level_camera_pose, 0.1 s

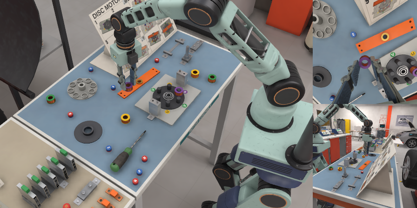R -98 945 955, -1 100 0, 79 1 62, 33. Base. Camera 1039, 1 75 67, 100 -1 0
R475736489499600500579501562033 B500500500

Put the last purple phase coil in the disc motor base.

R490736489500600500579500561025
